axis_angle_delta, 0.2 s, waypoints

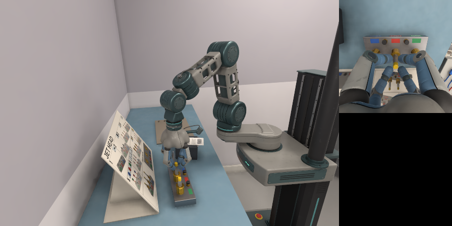R 491 140 116, 0 0 -100, 65 76 0, 24, tips 0 -22 157, 22 0 157, 0 21 157, -22 0 157. Base. Camera 521 764 568, -2 -94 -35, -100 5 -6

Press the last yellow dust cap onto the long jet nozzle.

position: 0.1 -0.1 1.8; thumb: 0.0 0.0 0.0; index: 0.1 0.0 0.0; middle: 0.0 0.1 0.0; ring: 0.0 0.0 0.0
